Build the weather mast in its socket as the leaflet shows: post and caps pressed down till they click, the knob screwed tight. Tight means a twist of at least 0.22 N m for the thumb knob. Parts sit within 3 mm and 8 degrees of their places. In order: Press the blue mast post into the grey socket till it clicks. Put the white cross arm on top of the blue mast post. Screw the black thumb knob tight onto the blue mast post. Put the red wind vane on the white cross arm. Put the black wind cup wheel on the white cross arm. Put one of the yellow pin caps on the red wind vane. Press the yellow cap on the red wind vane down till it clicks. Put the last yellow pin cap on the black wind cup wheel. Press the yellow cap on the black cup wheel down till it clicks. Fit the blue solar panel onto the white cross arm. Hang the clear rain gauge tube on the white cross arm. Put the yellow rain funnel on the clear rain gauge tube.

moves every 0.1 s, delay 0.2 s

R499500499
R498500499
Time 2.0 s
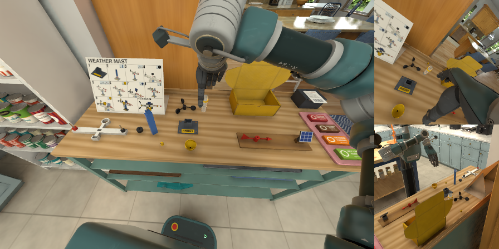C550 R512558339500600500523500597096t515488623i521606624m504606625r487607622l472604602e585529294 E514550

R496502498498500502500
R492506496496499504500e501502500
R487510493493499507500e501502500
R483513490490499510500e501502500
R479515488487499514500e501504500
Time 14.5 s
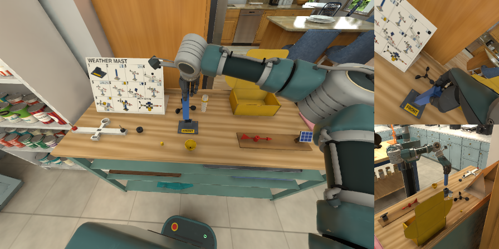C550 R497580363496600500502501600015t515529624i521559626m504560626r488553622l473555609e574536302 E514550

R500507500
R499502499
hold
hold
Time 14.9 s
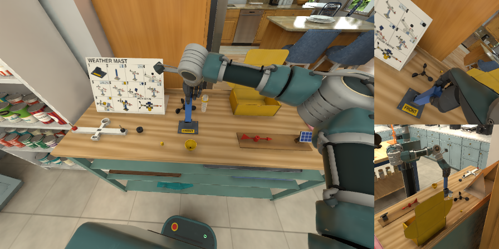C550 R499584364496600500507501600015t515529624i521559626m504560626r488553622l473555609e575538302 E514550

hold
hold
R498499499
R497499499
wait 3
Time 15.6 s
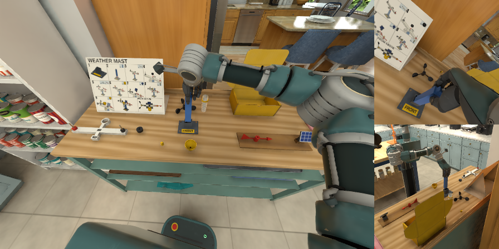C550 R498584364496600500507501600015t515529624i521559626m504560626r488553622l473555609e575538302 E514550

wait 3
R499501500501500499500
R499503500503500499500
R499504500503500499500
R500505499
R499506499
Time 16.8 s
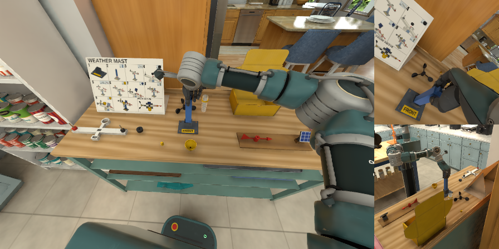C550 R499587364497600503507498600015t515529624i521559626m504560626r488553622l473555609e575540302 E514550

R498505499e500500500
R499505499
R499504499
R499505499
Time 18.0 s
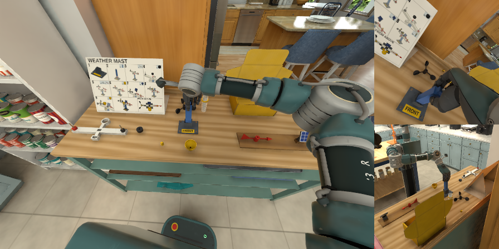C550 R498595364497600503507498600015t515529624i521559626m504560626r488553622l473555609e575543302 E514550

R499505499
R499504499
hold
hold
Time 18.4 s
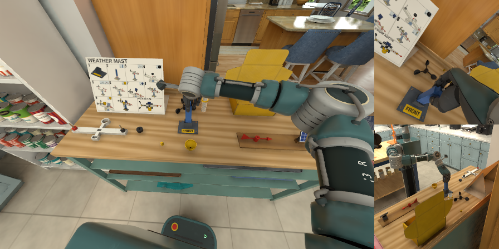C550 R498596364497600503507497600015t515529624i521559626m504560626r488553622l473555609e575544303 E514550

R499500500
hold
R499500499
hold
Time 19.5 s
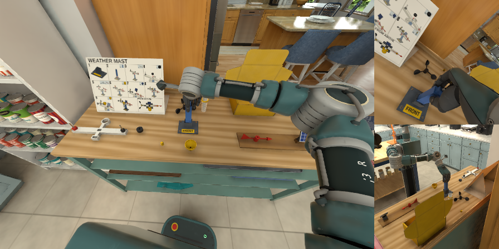C550 R498597364497600503507497600013t516530624i522558626m503559625r488553622l473555609e575544303 E514550

R499510500500500499500m502484492
R499512500t506545475
R500514499t506546474i498471486m501485493
R500516499
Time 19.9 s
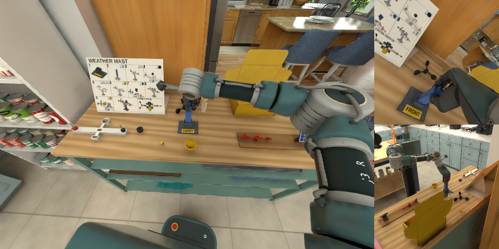C549 R498597365497600504506496600013t515531624i521558626m504559625r488551622l473553609e575545304 E514550

R500518499
R500520499
R500521500
R500522500
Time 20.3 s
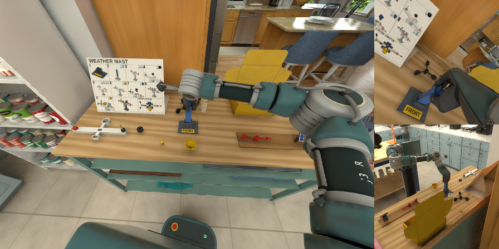C549 R498597366497600505506495600013t515531624i522558626m503559625r488551622l473553609e575546304 E514550

hold
R499501502499500500500
R500501501
hold
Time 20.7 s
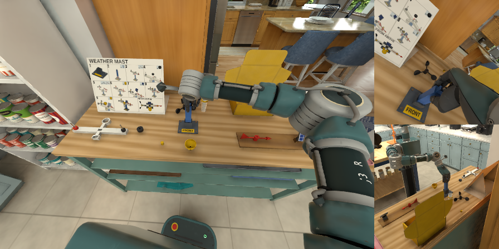C549 R498597365497600504506496600013t515531624i522559626m503560626r488551622l473553609e575545304 E514550

hold
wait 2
R499502500498500499500t503531488i498482493m501491496
Rt500506499i500497499m500498499
Rt500499500i501500500m500501500r500501500l500501500
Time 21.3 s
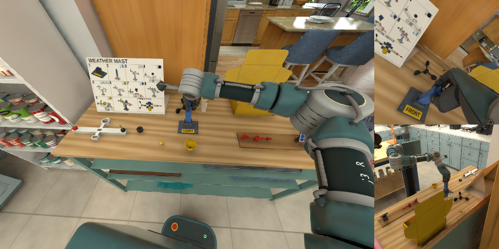C549 R498597365497600504506496600013t515530624i521558626m503559626r488551622l473553609e575545303 E514550

R499502499t500499500i501501500r500502500l500502500
Rt500499499i500502500m500502500r500503500l500503500
R499499499t500499499i500503500m500503500r500503500l500503500
R499489499t500496499i500509499m500507499r500509500l500508500
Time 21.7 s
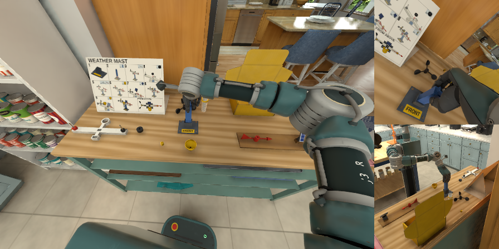C550 R498597364497600502506498600018t515527624i522560626m503560626r488552622l473554609e575545303 E514550

R499477498t500492500i500512499m501510500r500518500l500513500
R499465497501499500500t500494501i499509499m501508500
R501460496500497500500t500499501l500510500e504479495
R505459496500490500500l500507500e511479491
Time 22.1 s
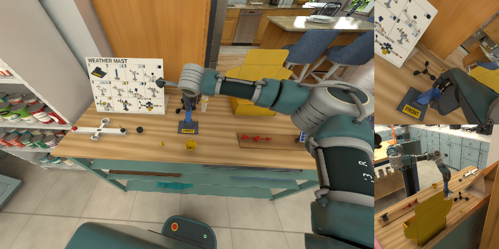C550 R498591364497600503506497600033t515521624i522570626m503569625r488566622l473565609e575541302 E514550

R509463495500484499500
R514474494500482499500i500499500
R518485494499481500500
R522496494499481500500
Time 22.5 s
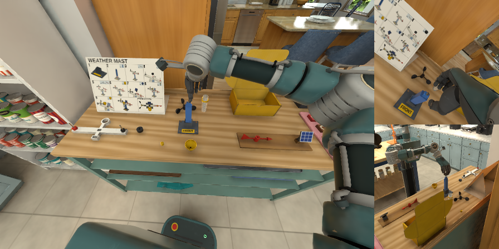C550 R502574362498600503489497599035t515522624i521572625m504572625r488572622l473573609e582535298 E514550

R525504494500481500500
R528509495500481500500
R531509496499481500500
R532508498499481499500e522513482
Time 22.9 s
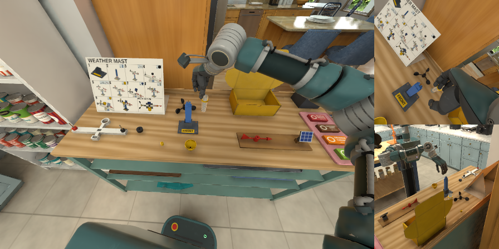C550 R512573360498600503462497593034t515522624i521571625m504572625r488572622l473573609e594540290 E514550

R531507499500481499500e518511484
R528504500500481500500e514511487
R525502500500481500500
R521499500500481500500
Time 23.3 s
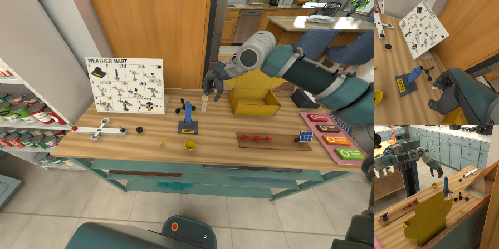C550 R526577360498600502438498579034t515522624i521571625m504572625r488572622l473574609e602545284 E514550

R516500500500481500500
R511500500500483499500
R506500500500486499500
R502500500500489500500
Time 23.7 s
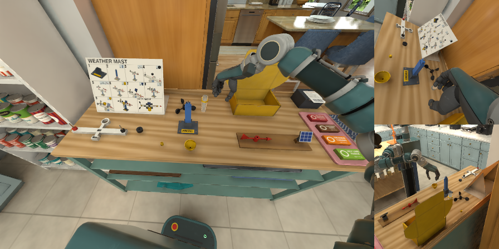C550 R535578361498600501419498559034t515522624i521571625m504572625r488572622l473574609e603549283 E514550

R500500499500492500500
hold
R499500499
R499500499500499500500
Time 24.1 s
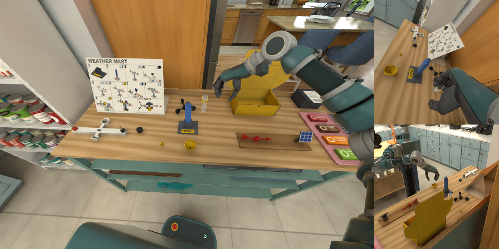C550 R537578361498600501412498547034t515522624i521571625m504572625r488572622l473574609e602550284 E514550

hold
hold
R498499499
R498495499e500493500
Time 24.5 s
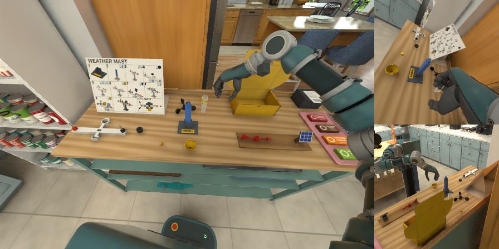C550 R537578361498600501411498546034t515522624i521571625m504572625r488572622l473574609e601550284 E514550

R499487499e500485500
R499482499e500482500
R499485499e500486500
R499491499
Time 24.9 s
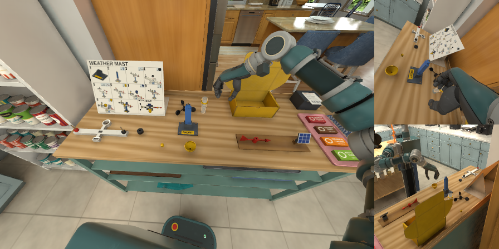C550 R537578361498600501411498546034t515522624i521571625m504572625r488572622l473574609e602550284 E514550

hold
hold
hold
hold
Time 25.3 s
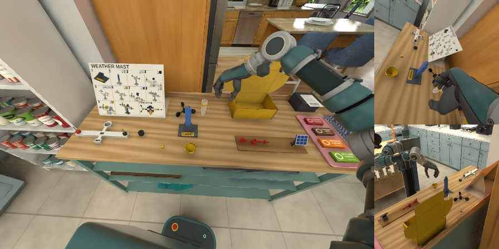C550 R537578361498600501411498546034t515522624i521571625m504572625r488572622l473574609e602550284 E514550

R498499499
B500500503
B501500509
B503501518
B505501527
B506501535
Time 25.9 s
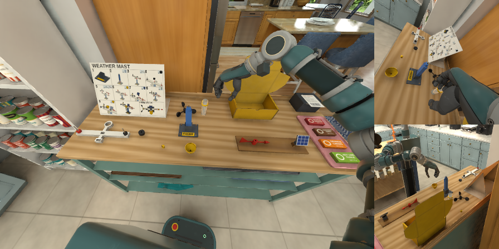C549 R537578361498600501411498546034t515522624i521571625m504572625r488572622l473574609e601550285 E514550

B507502543
B508502550
B510502557
B511503562
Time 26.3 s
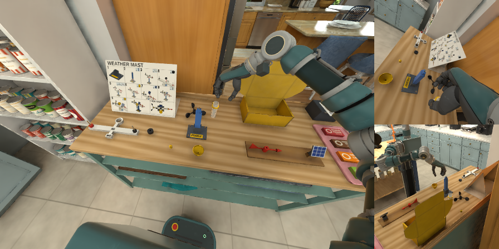C550 R537578361498600501411498546034t515522624i521571625m504572625r488572622l473574609e600550287 E513550

B511503568
B512504572
B513504577
B513504579
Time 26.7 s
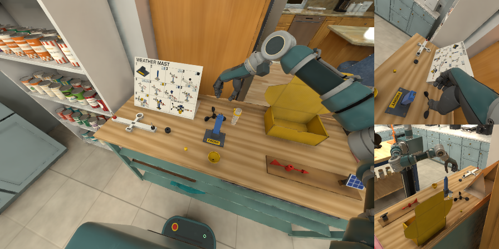C550 R537578361498600501411498546034t515522624i521571625m504572625r488572622l473574609e599550287 E513550

B513503582
B513504583
B514504583
B514504582
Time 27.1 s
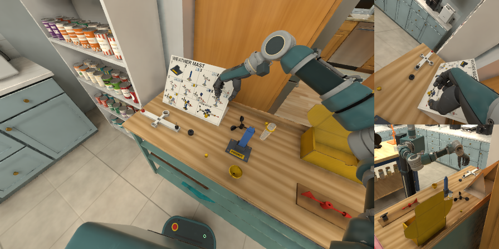C550 R537578361498600501411498546034t515522624i521571625m504572625r488572622l473574609e599550288 E514550

B513503581
B513504579
B512504576
B512503572
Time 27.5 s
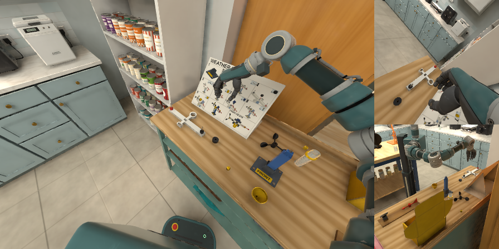C550 R537578361498600501411498546034t515522624i521571625m504572625r488572622l473574609e599550287 E514550

B511503567
B510502561
B509502555
B508502548
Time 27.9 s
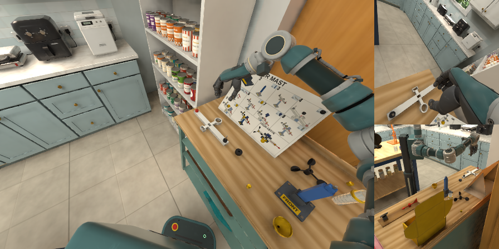C550 R537578361498600501411498546034t515522624i521571625m504572625r488572622l473574609e600550286 E514550

B507502541
B506501533
B504501525
B503501516
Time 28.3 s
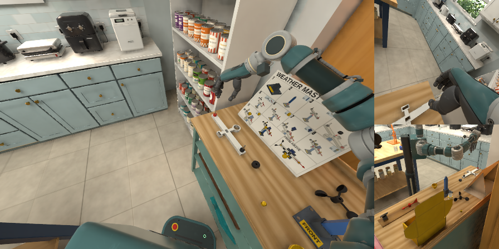C550 R537578361498600501411498546034t515522624i521571625m504572625r488572622l473574609e601550285 E514550

B501500508
hold
hold
hold
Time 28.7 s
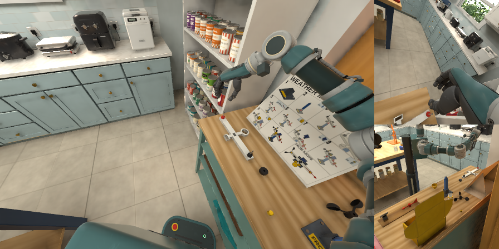C550 R537578361498600501411498546034t515522624i521571625m504572625r488572622l473574609e602550283 E514550

hold
hold
hold
hold
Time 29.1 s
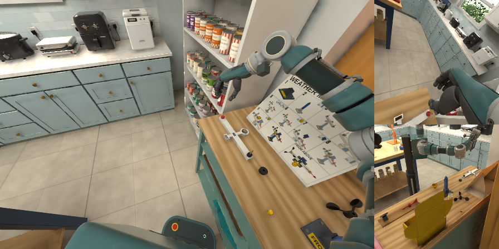C550 R537578361498600501411498546034t515522624i521571625m504572625r488572622l473574609e602550284 E514550

E496500
E479502
E449506
E414510
E384513
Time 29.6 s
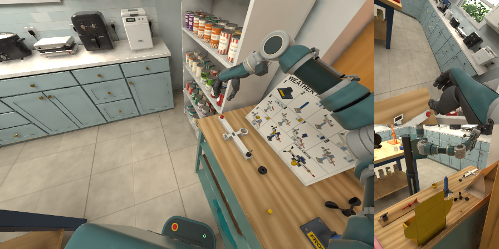C550 R531578362498600501409498542034t515522624i521571625m504572625r488572622l473574609e599550288 E511550

E365515
E361515
E371514
E395511
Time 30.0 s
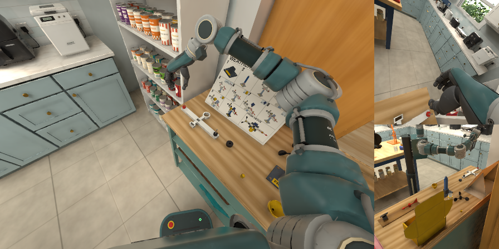C553 R468577363498600500400498495034t515522624i521571625m504572625r488572622l473574609e562549329 E483553

E429508
hold
hold
hold
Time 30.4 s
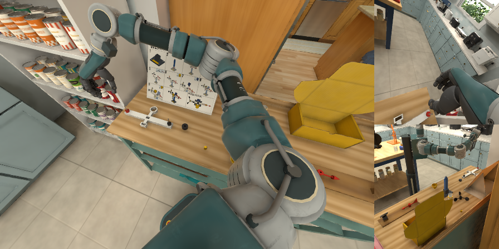C556 R417576339498600499412498453034t515522624i521571625m504572625r488572622l473574609e517548348 E458556

hold
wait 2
Ri500501500r500501500l500501500
R500500499500496500500t500494500i500506500m500506500r500506500l500506500
R501502499500492500500t500493500i500507500m500507500r500507500l500507500
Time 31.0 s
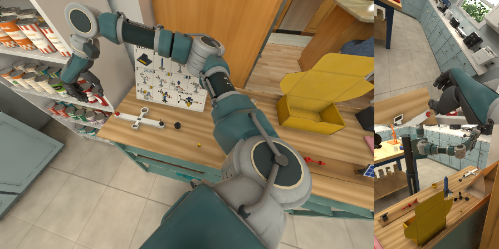C556 R413576336498600499413498451034t515522624i521571625m504572625r488572622l473574609e513548348 E456556

R503508500500489500500
R504514502500486501500
R506522506501483501500
R508529510501482500500
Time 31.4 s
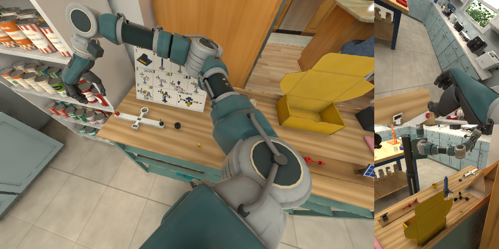C556 R414579337498600499420498440047t515515625i521578625m504578626r488578622l472580610e511551348 E456556

R509536513500482500500
R510539515500482501500e494515498
R510541517500482501500
R511541518501482500500
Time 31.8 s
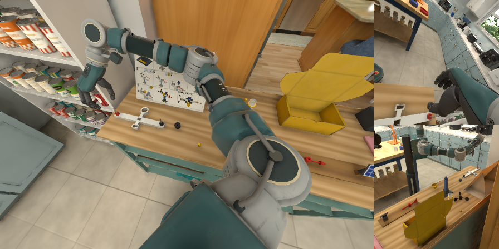C556 R417593342498600499439498421048t515515624i521578625m504579626r488579622l472581609e509558347 E456556

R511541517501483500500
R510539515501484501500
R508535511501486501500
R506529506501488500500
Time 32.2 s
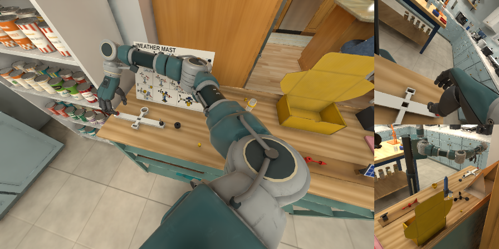C556 R422610350498600499461498408048t515515624i521578625m504579626r488579622l472581609e505565345 E456556

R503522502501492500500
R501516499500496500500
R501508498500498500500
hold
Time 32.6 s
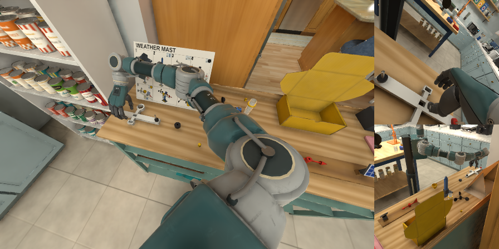C556 R424622353497600499475499403048t515515624i521578625m504579626r488579622l472581609e501569343 E456556

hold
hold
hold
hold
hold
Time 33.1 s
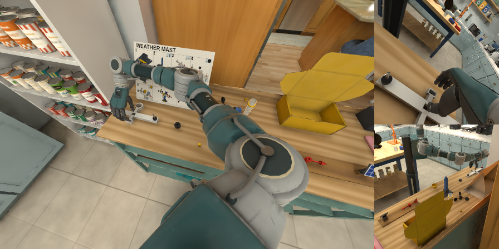C556 R425624353497600499476498403048t515515624i521578625m504579626r488579622l472581609e500569342 E456556

hold
R508499499e508497502
R517499500500501500500
R525498502
R529498502500501499500
R526497502
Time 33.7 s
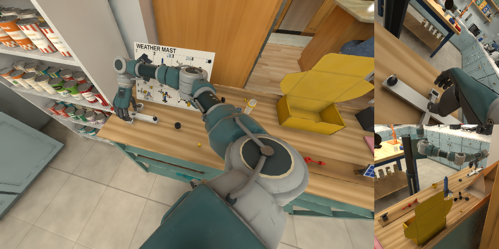C556 R431624353497600499476499403048t515515624i521578625m504579626r488579622l472581609e508569345 E456556

R521497501500501500500
R512500499
R506504499
hold
